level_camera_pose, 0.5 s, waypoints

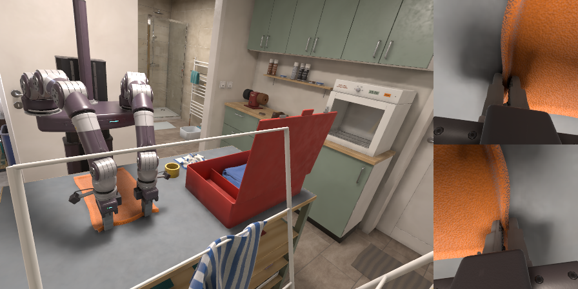R -307 606 611, 1 100 0, 61 -1 -79, 11. L -196 606 700, -1 100 1, -62 -1 78, 11. Base. Camera 1462, 5 38 92, 99 -13 0
R423652403501600500561499421011 L451652425499600501438499578011 B500500500

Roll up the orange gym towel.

R423652404501600500561499420006 L450652426499600501438499578006
